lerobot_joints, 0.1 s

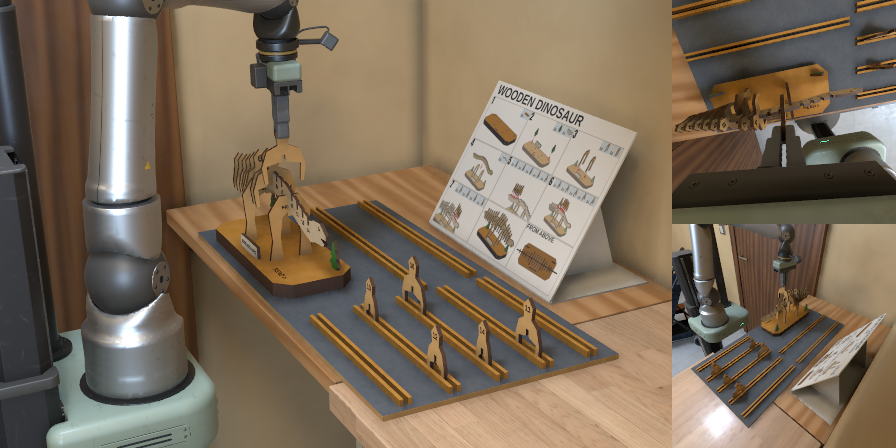R joints -45 3 -10 101 1 76 41, 376 240 257, -1 0 -100, -11 -99 0, 5. Torso joints 513. Base. Camera -283 -1441 750, 38 86 -34, 91 -42 -3
{"j1.pos": -44.9, "j2.pos": 2.8, "j3.pos": -9.8, "j4.pos": 101.2, "j5.pos": 0.6, "j6.pos": 76.4, "j7.pos": 41.4, "grip.pos": 5, "t1.pos": 513.1, "forward.pos": 0.0, "left.pos": 0.0, "turn_left.pos": 0.0}

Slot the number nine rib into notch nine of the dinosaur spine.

{"j1.pos": -45.9, "j2.pos": 5.2, "j3.pos": -8.4, "j4.pos": 101.5, "j5.pos": 0.7, "j6.pos": 73.3, "j7.pos": 38.8, "grip.pos": 0, "t1.pos": 513.2, "forward.pos": 0.1, "left.pos": -0.2, "turn_left.pos": 0.0}
